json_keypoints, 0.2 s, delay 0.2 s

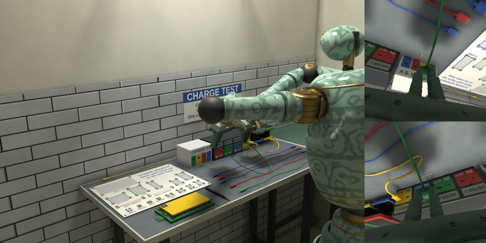R 506 150 92, 47 0 -88, 0 100 0, 15. L 460 348 118, 37 16 -91, -33 94 3, 11. Base. Camera -723 1162 604, 84 -47 -26, -49 -87 -3
{"right": {"points": [449.9, 150.7, 197.9, 505.8, 132.8, 91.8, 506.0, 167.6, 91.7]}, "left": {"points": [414.7, 328.9, 227.5, 454.6, 362.1, 118.2, 464.7, 333.0, 117.4]}, "base": [0.0, 0.0, 0.000]}

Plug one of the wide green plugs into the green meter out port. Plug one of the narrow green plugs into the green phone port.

{"right": {"points": [464.0, 170.2, 172.9, 521.8, 168.1, 67.3, 519.1, 187.9, 67.3]}, "left": {"points": [433.4, 337.2, 227.0, 480.0, 354.7, 117.3, 482.9, 334.9, 117.2]}, "base": [0.1, 0.0, 0.000]}
